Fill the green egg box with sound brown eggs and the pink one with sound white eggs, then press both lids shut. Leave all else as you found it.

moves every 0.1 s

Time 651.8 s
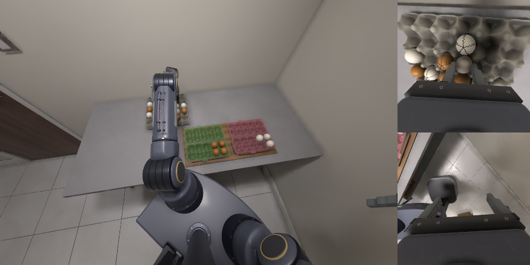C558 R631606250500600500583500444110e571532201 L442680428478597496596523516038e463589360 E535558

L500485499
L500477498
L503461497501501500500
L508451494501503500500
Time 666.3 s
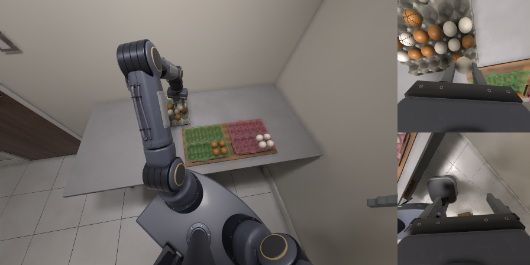C558 R631606250500600500583500444110e571532201 L469659396500600501599500487039e458551336 E535558

L556500476500507499500
L556500476499507500500
L555500476499507500500
L555500475500507500500
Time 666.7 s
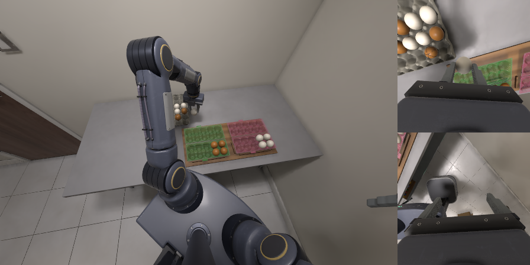C558 R631606250500600500583500444110e571532201 L492659387500600500597500477039e467548334 E535558

L555500475500506500500
L554500477500506500500
L556500476500507499500
L555500476500507499500
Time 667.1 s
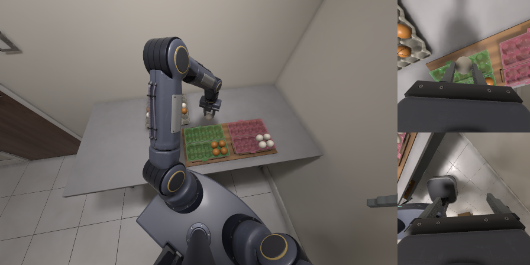C558 R631606250500600500583500444110e571532201 L515659377500600500595500468039e477548333 E535558

L554500476500507499500
L553500477500507500500
L556500476500507500500
L555499476500506499500
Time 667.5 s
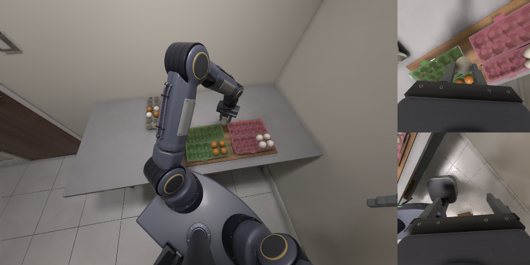C558 R631606250500600500583500444110e570532201 L538660368500600500591500458039e490549332 E535558

L554499476500506499500
L553500476500507499500
L555500476500507500500
L555501476500507500500
